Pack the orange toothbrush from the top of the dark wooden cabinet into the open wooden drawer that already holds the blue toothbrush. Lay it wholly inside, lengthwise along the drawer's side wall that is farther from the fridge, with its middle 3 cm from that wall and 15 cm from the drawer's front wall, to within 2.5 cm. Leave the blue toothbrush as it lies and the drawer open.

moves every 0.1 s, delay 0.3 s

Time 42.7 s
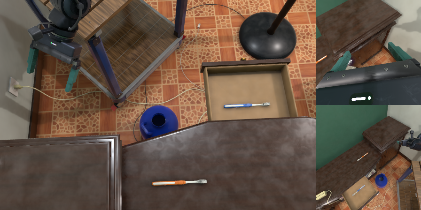C572 R420675328460563434411490545110e422524414

hold
R504500496502497499500
R509502490505493499500
R515503482509488498500
R520505476511485497500
R522505472512482496500
R524506472512480496500
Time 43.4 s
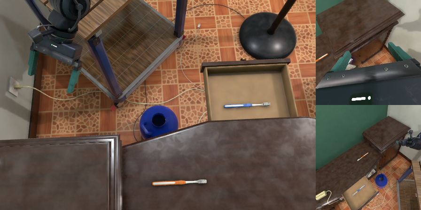C572 R422676326463566434409489540110e421524414

R523507472511479497500
R523507472510478497500
R523507472510478496500
R523507473509477496500
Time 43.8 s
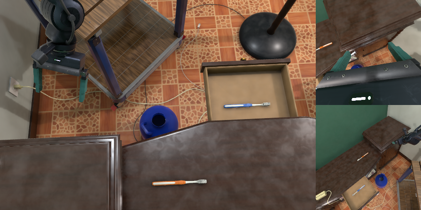C572 R429678317480576438402489518110e419524412

R523507473508477495500
R522507473506477495500
R522507473505477495500
R522507473504477495500
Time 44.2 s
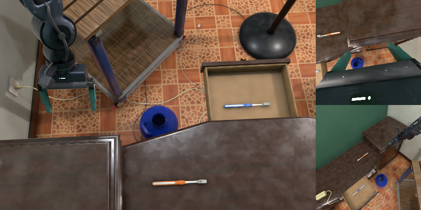C572 R438680308499583444401492491110e418526407

R523508474503477494500
R522507474502477493500
R522507475500477492500
R522506475499478491500
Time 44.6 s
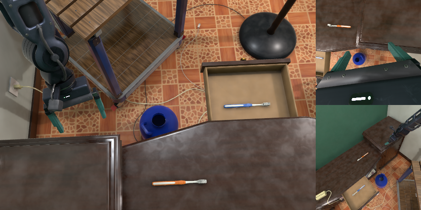C572 R445683298518586452407499464110e413531398

R521506475498478490500
R522505476497479489500
R521506476496479488500
R521505477495480487500
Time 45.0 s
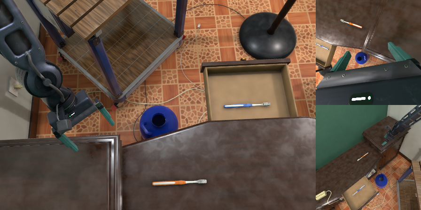C572 R454686289540583461422508438110e394541383

R521505477495480487500
R521504479494481486500e449552467
R521505479493482485500e451556468
R519505479491483484500e451560469
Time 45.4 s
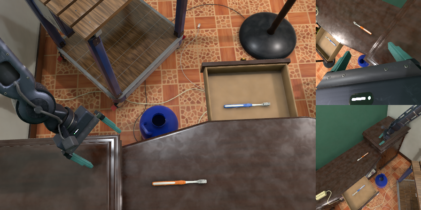C572 R460688282557576468439513422110e381551374

R520504480491483484500e459561471
R520503480490484484500
R520503481490485484500
R518504482490487484500
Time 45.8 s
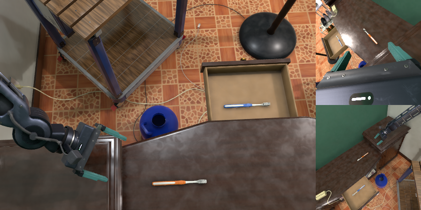C572 R468690275575562477460514409110e366568363

R517504484490488485500
R514503486491491486500
R512502489492493488500
R509501492493495491500
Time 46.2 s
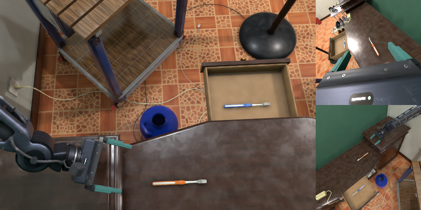C572 R474691268588545486480509402110e356589354

R507501494495496494500
R504501496497497496500
R503500498
hold
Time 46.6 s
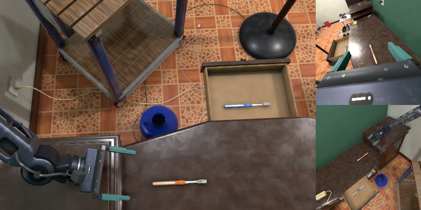C572 R478692264594532490489501401110e352605349

hold
hold
R502501500500500501460
R508506499500499505460
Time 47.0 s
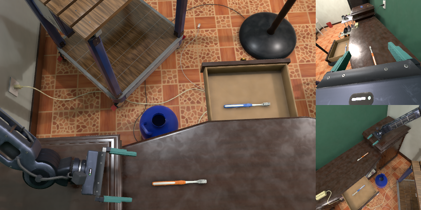C572 R479692264595529491491500400110e351609348

R516513499501498510460
R525521498501497516460
R529527498502497520474e573465492
R531530497501497522500e584465493
R530532497501497523500e588470496
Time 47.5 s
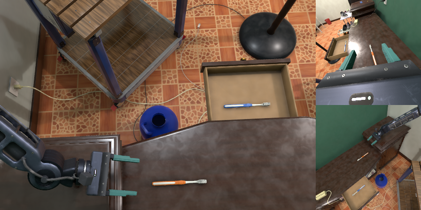C572 R483695263593536493492500400065e356607347

R528534497500496523500e592476499
R527535498500496523500e593484502
R525536498500496523500
R522538498500497523500
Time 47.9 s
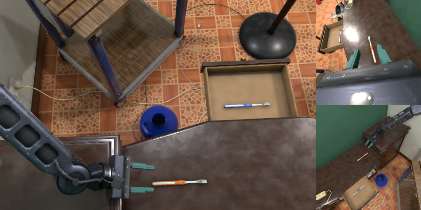C572 R493705262581558497497500400050e382596344

R522541498500498519500e576510505
R522543499500498514500e569518504
R520544499e555525501
R518542499
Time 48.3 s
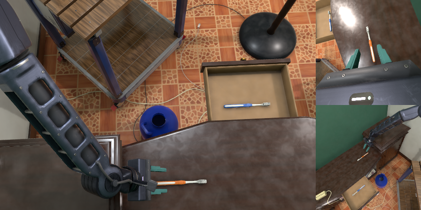C572 R501718262563577501501500400050e412593345

R514538500499500501500
R511534501
R509527500
R506522500
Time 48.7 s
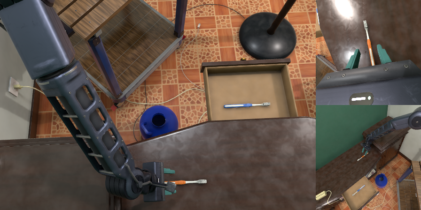C572 R508733261556583502503501400050e432601345

R504514500
R502509500
hold
R500502500
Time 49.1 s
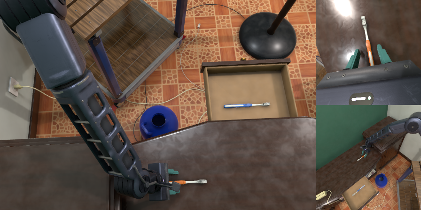C572 R511742261556583502503500400050e435609344

hold
hold
R500500500500500500460
R500500500500500500460
R500500500500500500460
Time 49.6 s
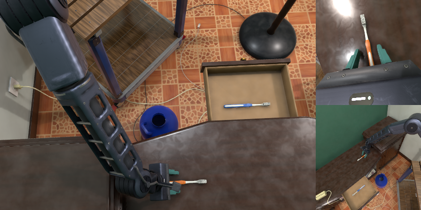C572 R512744261556583501503500400050e436611343

R500500500500500500460
R500500500500500500475
hold
R501494502
R502485505
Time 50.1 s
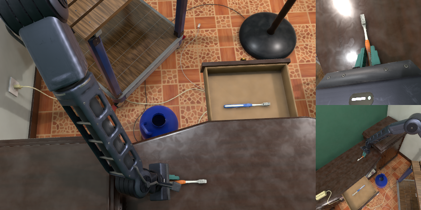C572 R512744261556583501503500400012e436611343

R507475512500503500500
R512469522500509500500
R518471533500515500500
R522474540500520499500
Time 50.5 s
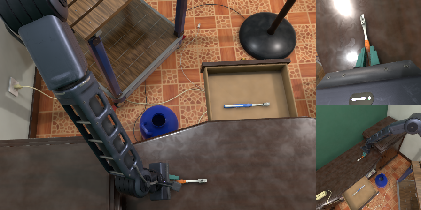C572 R512742262556583501503500400012e436610344

R524481544500522499500
R524485545500523499500
R524489546500524500500
R524492546500524500500
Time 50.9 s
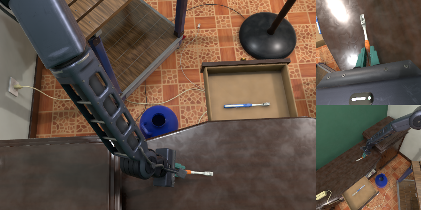C572 R517732271556583493488500401012e437594349

R524494547500524500500
R524497547500524500500e480500494
R524497548500524500500e481507490
R524499548500524500500e491511492
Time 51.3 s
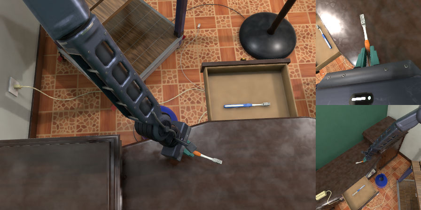C572 R526728287552582477460500408012e437583355

R524501548500524499500e505511496
R524503548500524499500e519510500
R524504548500524500500e530509504
R523506548500524501500
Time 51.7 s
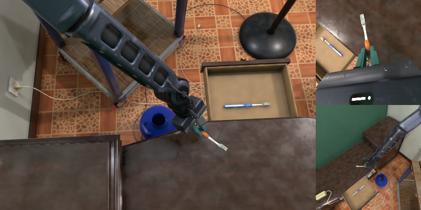C572 R534727303543582463436500423012e431584353

R523508548500524501500
R522510549500524500500
R522511548501524500500
R521513547501524500500
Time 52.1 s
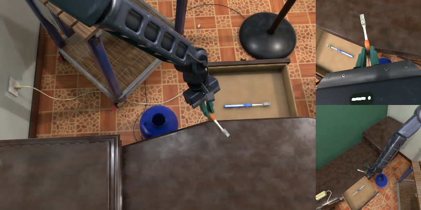C572 R542728320532582452417500445012e439587354

R520514543501522501500e543520512
R517515539500520501500e539522511
R514514532500516501500
R511512525500513500500
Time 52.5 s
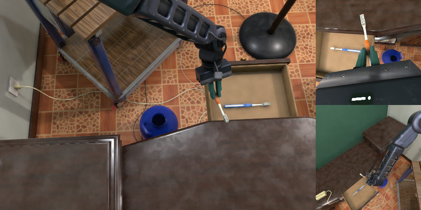C572 R549732336517582446404501471012e455592358

R507509517500509500500
R504506510500506500500
R502503505
hold
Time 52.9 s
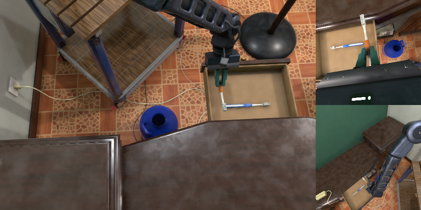C572 R555737349504583444400500492012e467598361

hold
hold
R500513497
R500526494
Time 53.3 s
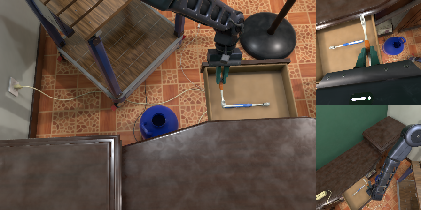C572 R556739351501583444400500497012e470600363

R500538487e506531492
R501539482
R501538477
R501534476
R501529478
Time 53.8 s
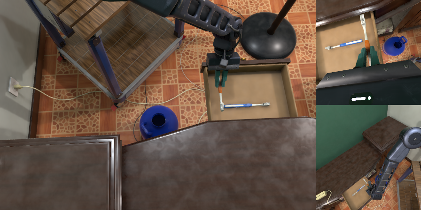C572 R556746349501583444400500497012e472606362

R500525481
R500521485e499520495
R500518490
R500513494
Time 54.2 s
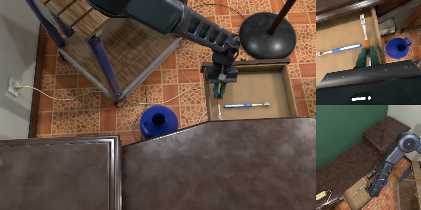C572 R556758341501583444400500497012e473616359

R500508498
R500504500
R500502500
R500500500500501500500
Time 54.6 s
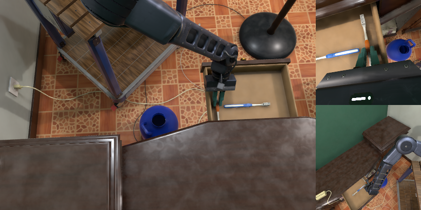C572 R556765337501583444400500497012e473622358

R500500500
hold
R500500500500500500510
R500500500500500500509
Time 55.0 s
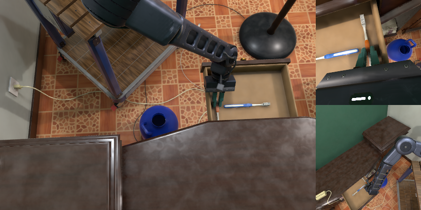C572 R556766337501583444400500497012e473623358

hold
hold
hold
hold
R500499500
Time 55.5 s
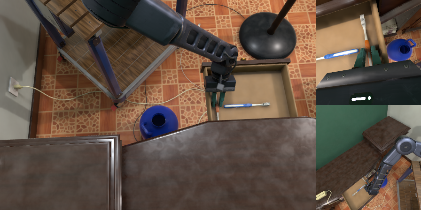C572 R556766337501583444400500498022e473623358

R500491501
R501481503
R501467508
R502458513e493467504
R503450518498500500500e495462508
R503448521496500500500e499461512
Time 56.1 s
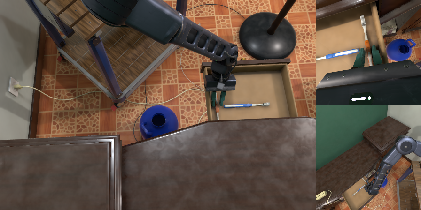C572 R556763337501583444400500498021e473621358

R504449525493500500500e504460517
R504451527492500500500e507462519
R505456526492500500500
R505461523493500500500
